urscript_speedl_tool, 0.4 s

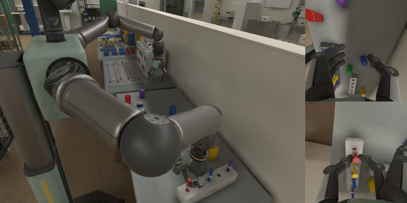R 153 608 463, -6 99 9, -57 -11 82, 9, tips 0 -15 145, 23 99 132, 0 12 147, -23 99 132. L 45 501 1198, 0 100 0, 96 -1 29, 56, tips 0 38 145, 23 -36 147, 0 -36 147, -23 -36 147. Base. Camera 721, 1 49 87, 100 -2 0

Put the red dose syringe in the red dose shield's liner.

speedl(in_tool([-0.001, 0.000, -0.011, 0.00, 0.00, 0.00]), a=5) # right
rq_move(255) # right
set_thumb([0.000, 0.018, -0.011]) # right
set_index([0.000, -0.020, 0.018]) # right
set_middle([0.000, -0.032, -0.020]) # right
set_ring([0.000, -0.020, 0.018]) # right
speedl(in_tool([0.000, 0.000, 0.000, 0.00, 0.00, 0.00]), a=5) # left
rq_move(143) # left
set_thumb([0.000, 0.000, 0.000]) # left
set_index([0.000, 0.000, 0.000]) # left
set_middle([0.000, 0.000, 0.000]) # left
set_ring([0.000, 0.000, 0.000]) # left
set_base([0.000, 0.000, 0.000])
